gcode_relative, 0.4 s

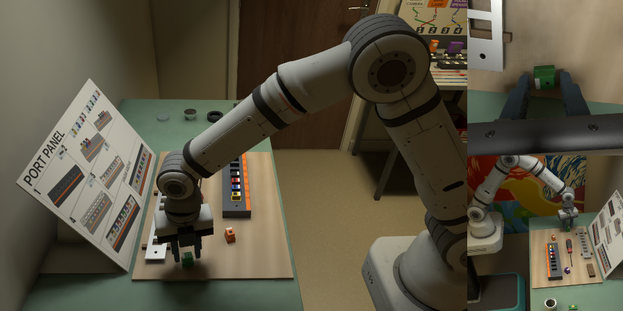R 587 -71 44, -1 0 -100, -98 -19 1, 34. Base. Camera 529 409 674, -6 -80 -60, -100 5 3

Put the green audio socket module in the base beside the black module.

G91 G1 X-0.1 Y0.4 Z-2.7 A-0.2 B0.0 C0.3 S0.0
